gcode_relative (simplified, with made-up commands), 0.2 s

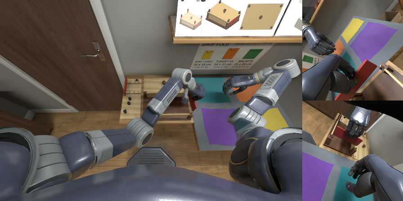R 469 -472 173, 0 -1 -100, 27 96 0, 15, tips 15 32 124, 21 62 125, 3 62 125, -13 62 122, -27 64 109. L 442 -257 154, 19 -5 -98, 15 99 -2, 0, tips 17 -40 123, 21 -55 126, 4 -53 125, -13 -50 122, -28 -51 110. Base. Head 0 60. Camera 100 -3 724, 50 0 -87, 0 -100 0

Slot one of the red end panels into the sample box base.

T2 G91 G1 X0.3 Y0.5 Z-1.4 A-1.3 B-0.2 C-2.2 S0.0
